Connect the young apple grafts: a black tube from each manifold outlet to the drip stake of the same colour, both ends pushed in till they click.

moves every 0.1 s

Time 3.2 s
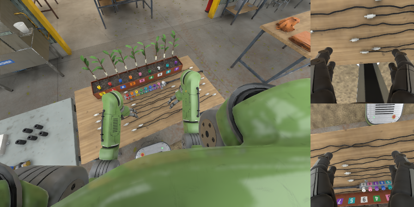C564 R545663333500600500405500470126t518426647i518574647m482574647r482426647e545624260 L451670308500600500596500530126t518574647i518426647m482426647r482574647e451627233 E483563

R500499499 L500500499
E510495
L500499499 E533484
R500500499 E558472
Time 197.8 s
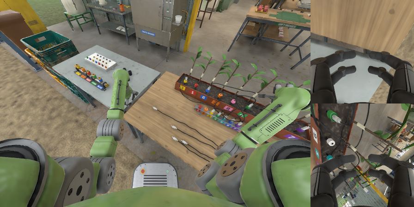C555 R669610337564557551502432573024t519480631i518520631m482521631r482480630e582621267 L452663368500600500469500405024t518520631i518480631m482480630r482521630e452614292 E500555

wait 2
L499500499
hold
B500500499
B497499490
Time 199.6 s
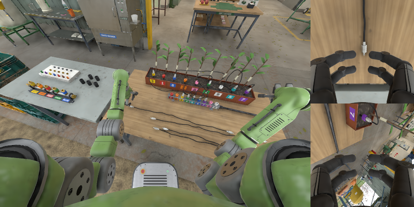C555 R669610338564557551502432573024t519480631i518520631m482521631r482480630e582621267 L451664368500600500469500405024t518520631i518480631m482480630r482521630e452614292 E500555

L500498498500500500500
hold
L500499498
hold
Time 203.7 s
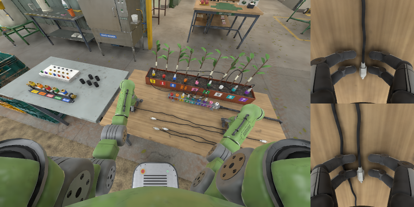C555 R628681317501600500525500597023t519480630i518519630m482520630r482480630e573625264 L458681366500600500471500404024t518520630i518480630m482480630r482520630e454621289 E500555

Ri500501500
R499506499t500503500i500495500m500495500r500504500 Lt500496501i500504501m500504501r500496501
Re501506501
Rt500504501r500504501 Li500504501m500504501r500496501
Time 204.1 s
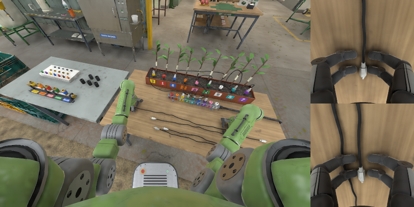C555 R629681318501600500525499597019t519482630i518517630m482517630r482482630e573625265 L458681367500600500471500404019t518517630i518482630m482482630r482518630e455621290 E500555

Ri500496501m500496501r500504501 Lt500497500i500505500m500505500r500496500
Rt500503501i500496501m500496501r500504501 L500506498i500505500r500496500
Rt500503501i500496501m500495501r500505501 Lt500498501m500504501r500496501
Rt500503500i500495500m500501500r500500501 Lt500497501i500504501m500499501r500501501
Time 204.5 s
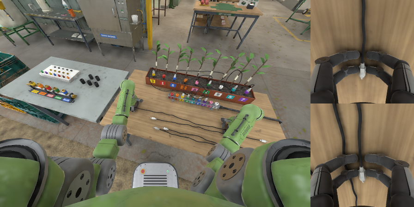C555 R629681318501600500525499597012t519485630i518512630m482514631r482485631e573625265 L458681367500600501471501404011t518514630i518488630m482485630r482515630e455621290 E500555

Rt500504500i500495500m500501500 Li500504501
Rt500504500i500495500 Lt500497501i500504501
Ri500496500r500499500 Lt500497501i500504501
Rt500503500i500496500 Lt500497501i500504501
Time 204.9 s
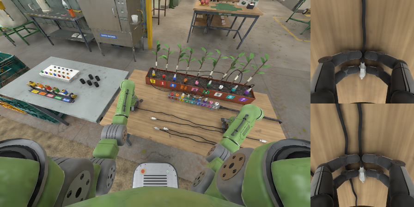C555 R629681318501600500525499597003t519488630i518507630m482515630r482485630e573625265 L458681367500600501471501404003t518511630i518492630m482485630r482515630e455621290 E500555

Rt500503500i500496500 Lt500497501i500504501
Ri500496501 Li500505501
Rt500499500i500495500 Lt500496500i500505500
Lt500496497i500508495m500508496r500493496
Rt500505497i500492495m500492496r500508496 Lt500486490i500522483m500523485r500477486
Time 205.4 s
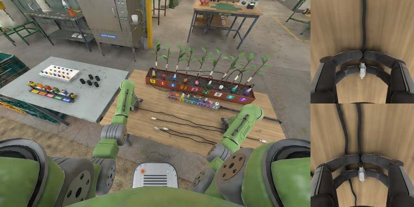C555 R629681318501600501525499597002t519487630i518505630m482514630r482483630e573625265 L458681367501600500471501404001t518509631i518493631m482486630r482515630e454621290 E500555

Rt500516490i500479483m500477484r500523485 Lt500478481i500532469m500533472r500467473
Rt500524482i500470469m500467471r500533472 Lt500476479i500534465m500534469r500466470
R499501498t500525481i500468466m500467470r500535470 L499500497t500477481i500534467m500534470r500468473
R499494499m500468472 L499493497t501478483i500533469m500534472r500469475
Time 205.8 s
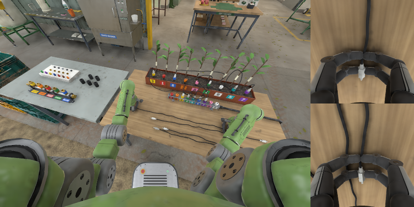C555 R629681317501600500525500597000t519491628i518505628m482510627r482486628e573625264 L458681366500600500471500404000t517508627i518495627m482487628r482511626e454621289 E500555

R499487499i500467468m500469474r500534472 L500485498
R499481499r500534473 L500480499t501477483
R499483498 L499484499m500534471
R499491498 L499491499
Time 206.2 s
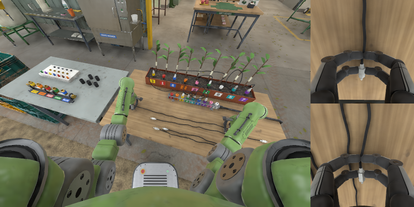C555 R628675317501600500525500597000t519491628i518505628m482510627r482486628e573623263 L458675365500600500471500404000t519507628i518495628m482488628r482512627e454619288 E500555

Rr500534472 Lt500478482i500533468
Lt500478481r500468474
Rt499522482 Li500533467
L499500499
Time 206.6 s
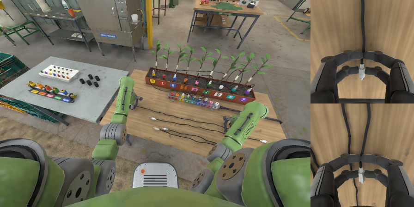C555 R628675317501600500525500597000t520491628i518505629m482510627r482486628e573623263 L458674365500600500471500404000t519507628i518495628m482488628r482512627e454619288 E500555

R499499499i500467467 Li500533468
R499497499 L499498498
R497485499t499522481m500468473 L501486497
R494470500501500501500t499523480i500466465m500467473r500535471 L503472493500500499500
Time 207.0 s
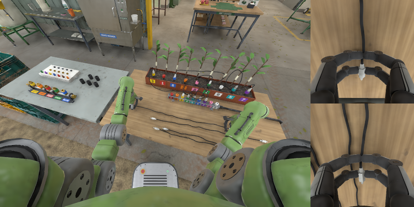C555 R628673317501600500525500597000t519493629i518505629m482510627r482486628e573622263 L458673365500600500471500404000t519507628i518495628m482488628r482512627e454618288 E500555

R492457503506501500500t499523479i500465464m500467472e498488497 L500469476501499498500
R492452505512503500500t499525478i500464462m500466471r500537470e498496498 L498474459502498497500e497503463
R496449515519504500500t498525477i500463461m500465470r500537469 L511478464505496491500e497507463
R499451525522504502500 L529480482508494484500
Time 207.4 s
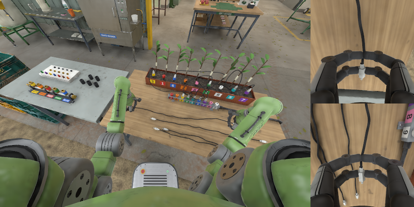C555 R625657319501599512528488595000t520492630i518505631m482510628r482486629e572620261 L459663354504600503473504404000t519507628i518495628m482488628r482512627e453619275 E500555

R500451534523503503500t498526476i500462460r500537468 L542478501509492479500
R498452536523503504500i500461459m500464468r500538467 L547477512508491477500
R491455538522502507500 L548473516507491476500t500478482
R483459538521500510500r500539466 L547469516507492475500
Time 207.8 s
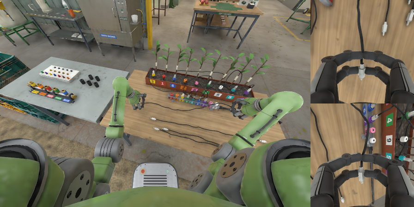C555 R624635336497589546534457584000t521493629i518506631m482510629r482486630e574615263 L480652357534592519490523403000t519507628i518495628m482488628r482512627e454619272 E500555

R475465539519499513500t496526477m500464467r500539465 L546466514507492475500
R469470539518499515500 L545464513506492475500
R464476540516499517500t496526476m500463466 L545464512505493475500t499478483
R461480540514498519500i500461458 L546465512504493474500
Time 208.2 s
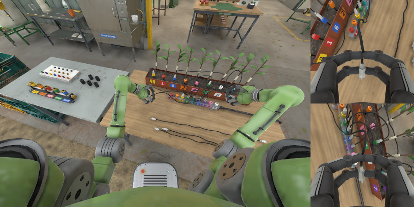C555 R612622354480572566544446572000t521495629i518506631m482510629r482486630e575613266 L500637363560574531510531405000t519507628i518495628m482489628r482511627e455619272 E500555

R458484540512498521500 L547469513504492474500
R457487539510499523500 L548474514503491474500t500477481i500533466
R456488539509500524500 L550479516503490475500t500477479i500534464m500533471
R456489539508500524500i500461459 L552481519503489476500r500467473
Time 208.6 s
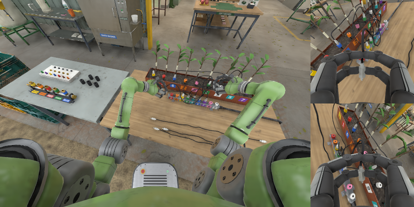C555 R594615371459552575559452565000t522494629i518505631m482510629r482486630e574614270 L520626370577548542532527409000t519507629i518495629m482489628r482511627e458622272 E500555

R458489540507501525500t496525477 L550479522503488476500t499477480i500534465
R460488541506502525500 L545477524503488475500
R462488543506503525500 L541475525502489475500
R464489545506505525500 L538478523502489476500
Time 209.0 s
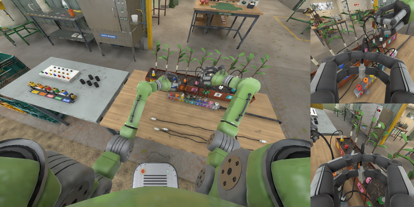C555 R577609389447528580574471560000t522494629i518505631m482510629r482486630e572615277 L540616380581520555553514417000t517507629i518495629m482489628r482511627e464623275 E500555

R468491549506507525500 L534499518501491479500i500534466
R473496551506509523500r500539464 L529526511501494483500t502476481i500534467
R479514547505510519500 L517548505500497489500
R483533539503509514500i500461458 L506558501500498494500
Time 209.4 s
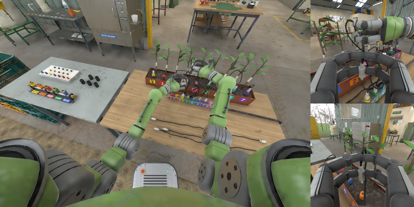C555 R566608410450505586586493550000t522494629i518506632m482510629r482486630e568616285 L552623386578501562562501422000t519507629i518495629m482489628r482511627e469628278 E500555

R490547524502507509500 L498558502500498498500t500477481
R495551511501504504500 L495552504500497499500
R499547503500502501500 L494542505500496500500t498478481
R500535500500502500500 L494533504500496501500
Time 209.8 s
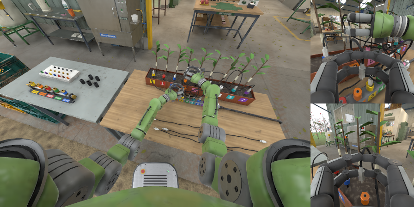C555 R564627417455499589589500545000t522494629i518506632m482510629r482486630e567622288 L551645388576499565565499424000t519505629i518496629m482489628r482511627e469635278 E500555

R500520499 L496518502500497501500t499478480i500533466m500534471
Li500534464
Lt502477478
hold
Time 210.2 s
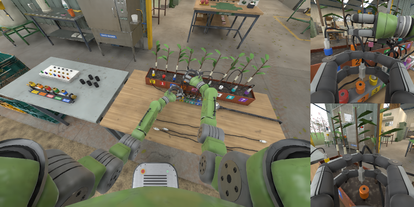C555 R564632417456499590590500544000t522494629i518506632m482510629r482486630e567623288 L550650389574500567567500426000t517507630i518495630m482489628r482511627e470636278 E500555

hold
Lt500476479
Lt499476481i500533467
hold
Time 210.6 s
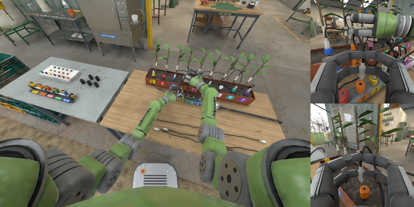C555 R564632417456500590590500544000t522494629i518506632m482510629r482486630e567623288 L550650389574500567567500426000t519507629i518496629m482489628r482512627e470636278 E500555

L500499499t499477479i500534465
Lt500476477i500535462r500467472
Lt501475476i500535461m500534469
Li500535462
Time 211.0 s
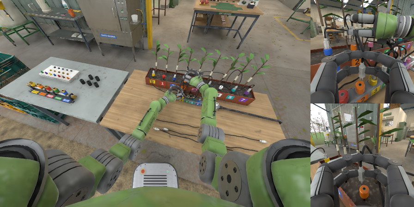C555 R564632417456500590590500544000t522494629i518506632m482510629r482486630e567623288 L550650389574500567567500426000t518507631i518494631m482489629r482511628e470635278 E500555

R500503499501500501500 L499501501501500500500
R502509501502500503500 L500507503t499475478
R503514502502500504500 L500512504502500500500i500535463
R502512502 L499512503e503502507
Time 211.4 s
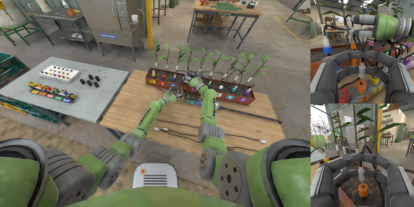C555 R565636418456496590590502544000t522494629i518506632m482510629r482486630e568624290 L551653390574499567567501426000t518508630i518494630m482489629r482511628e471635281 E500555

R500510500e502500505 L499509501
R499507498 L499507499
R499506498 L498505498t501475477
R499508498 L497508497
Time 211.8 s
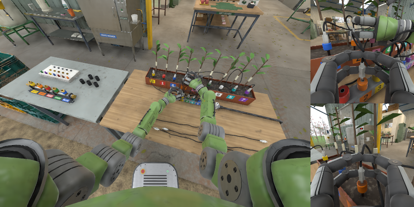C555 R566638418456496590590503544000t522494629i518506632m482510629r482486630e568623291 L551655390574498567567501426000t518507631i518494631m482489629r482511628e471635281 E500555

R499510498 L497510497
R499513498 L497512498
R499514499 L497513498
R499511499 L498511499
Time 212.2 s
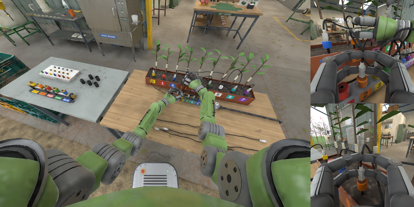C555 R566640419456495590590502544000t522494629i518506632m482510630r482486630e569623293 L550657391574497567567502426000t519507631i518494631m482489629r482511628e471635283 E500555

hold
hold
hold
R499515498 L497515498
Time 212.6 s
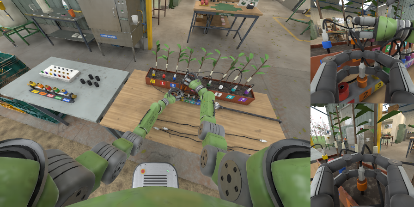C555 R566640419456495590590502544000t522494629i518506632m482510630r482486630e569623293 L551657391574497567567502426000t519507631i518494631m482489629r482511628e472635284 E500555

R499519498 L496519497
R499520498 L496519497
R499519499498500501500m500463464
Lr500467471
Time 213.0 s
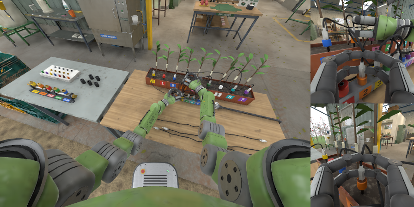C555 R567640420456494590590502544000t522494629i518506632m482510630r482487630e569623295 L551658392574497567567502426000t519507631i518494631m482489629r482511628e472634285 E500555

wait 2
R499520498
R499521498
hold
R499521498
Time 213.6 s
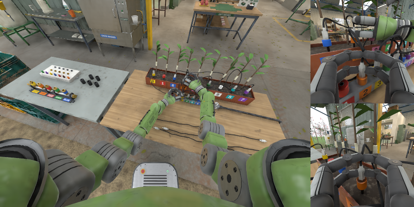C555 R567641420456494590590502544000t522494629i518506632m482510630r482487630e569623295 L551658392574497567567502426000t519507631i518494631m482489629r482511628e472634286 E500555

Rr500539465
hold
hold
R499522497
R500524496
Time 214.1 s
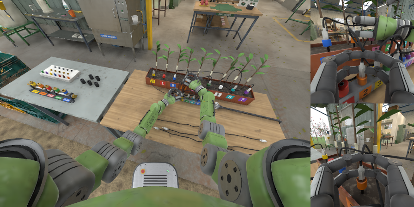C555 R567641420457494590590502544000t522494629i518506632m482510630r482487630e569623295 L551658392574497567567502426000t519507631i518494631m482489629r482511628e472634285 E500555

hold
hold
R499525498
R498526500
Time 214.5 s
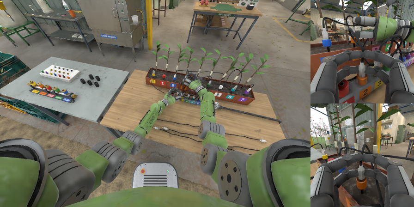C555 R567641420456494590590502544000t522494629i518506632m482509630r482486630e570623295 L551658392574497567567502426000t519507631i518494631m482489629r482511628e472634286 E500555

hold
hold
hold
hold
R499515498 L498509499
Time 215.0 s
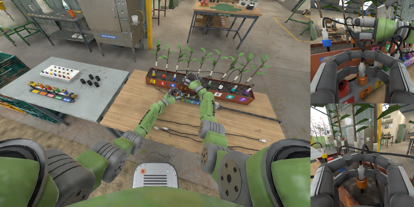C555 R567642420456495590590502544000t522494630i518506632m482509630r482486630e570623296 L551658392574497567567502426000t519507631i518494631m482489629r482511628e472634286 E500555

R499508497 L498504500
R499502498 L499499500
R499496498 L499495500
R499495498 L499495500
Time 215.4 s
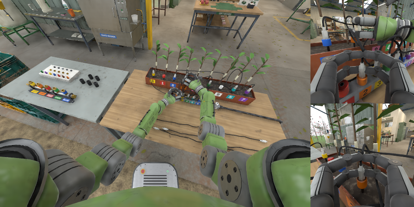C555 R566641418456497590590503544000t522494630i518506632m482509630r482487630e568623291 L550657390574499567567501426000t519507631i518494631m482489629r482511628e471635282 E500555

L499495500
hold
hold
R499498498 L499497499t499478480i500533467m500531472r500469475
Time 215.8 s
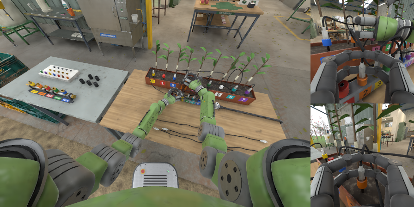C555 R566641417456496590590503544000t522494630i518506632m482509630r482487630e568624290 L550657389574499567567501426000t519507631i518494631m482489629r482511628e470635280 E500555

R499500498 L498499498t499490490i500518484m500518487r500482489
L498500498t499506498i500495497m500499499r500501500
R499501498 Lt500512500i500486500m500491501r500508502
Lt500512501i500484501m500490501r500509502
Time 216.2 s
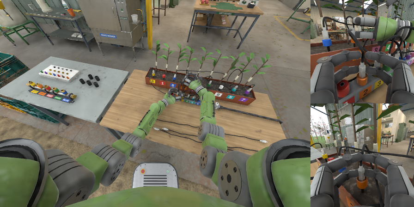C555 R566641418456496590590503544000t522494630i518506632m482509630r482487630e568624291 L550658389574498567567501426012t518516630i518487629m482485630r482516629e471635281 E500555

Li500486502m500491501r500509502
Lt500503500i500495500m500497500r500504501
Lt500499500r500501500
Lt500499500i500502500m500501500r500499500
hold
Lr500499500
hold
